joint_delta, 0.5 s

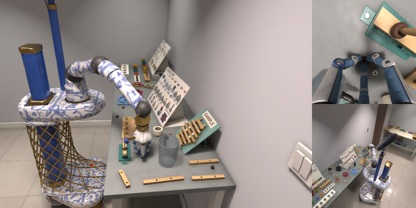R joints 53 62 6 60 -6 59 -138, 453 -466 16, 0 0 -100, -3 100 0, 15, tips 0 -15 148, 13 8 147, -13 7 148. Torso joints 573. Base. Camera 384 -1266 701, 14 88 -45, 99 -13 5

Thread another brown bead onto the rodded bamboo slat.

R500502500500500499500485t500509495i489493493m511494493 B500500500
